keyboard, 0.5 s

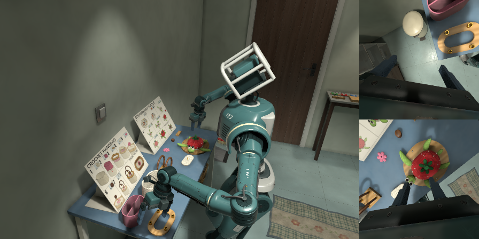R 124 826 1536, -10 99 12, 77 0 64, 50. L -97 814 742, -29 95 -10, 76 30 58, 110. Base. Camera 1003, 1 45 90, 100 -2 0

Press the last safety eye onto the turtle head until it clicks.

R> d14 r39 w46 i5 j4
